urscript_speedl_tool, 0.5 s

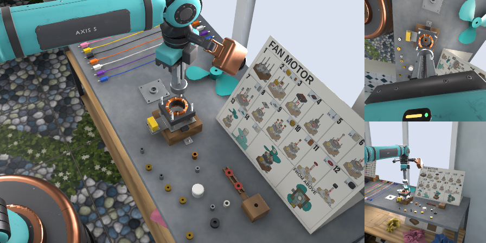R -10 699 642, 0 100 0, 58 0 81, 8. Camera 926, 0 81 58, 100 0 0

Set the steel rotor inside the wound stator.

speedl(in_tool([0.007, 0.003, 0.116, 0.00, 0.00, 0.00]), a=5)
rq_move(255)
